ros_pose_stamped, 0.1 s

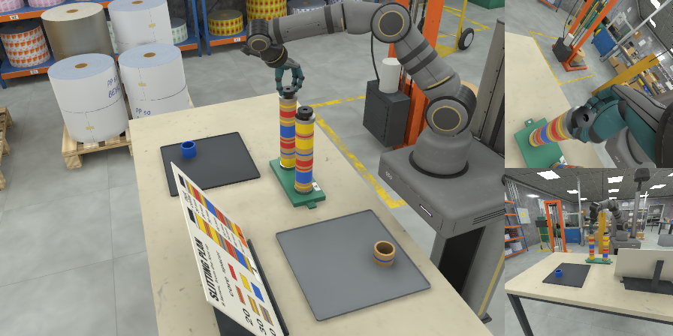R 353 -320 1069, 0 0 -100, -96 -28 0, 34, tips 12 14 104, 18 61 105, 3 60 106. Base. Camera 824 749 1646, -25 -77 -59, -94 35 -5
pose: {position: {x: 0.3526, y: -0.3197, z: 1.0691}, orientation: {x: -0.799, y: 0.601, z: -0.003, w: 0.000}}
gripper: {position: 0.0344}
thumb: {thumb_x: 0.0118, thumb_y: 0.0136, thumb_z: 0.1044}
index: {index_x: 0.0181, index_y: 0.0610, index_z: 0.1052}
middle: {middle_x: 0.0030, middle_y: 0.0602, middle_z: 0.1057}
base: {forward: 0.0000, left: 0.0000, turn_left: 0.000}

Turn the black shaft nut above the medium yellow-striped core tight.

pose: {position: {x: 0.3526, y: -0.3197, z: 1.0698}, orientation: {x: -0.778, y: 0.628, z: 0.001, w: -0.001}}
gripper: {position: 0.0362}
thumb: {thumb_x: 0.0118, thumb_y: 0.0133, thumb_z: 0.1046}
index: {index_x: 0.0180, index_y: 0.0616, index_z: 0.1053}
middle: {middle_x: 0.0031, middle_y: 0.0613, middle_z: 0.1058}
base: {forward: 0.0001, left: 0.0001, turn_left: 0.000}
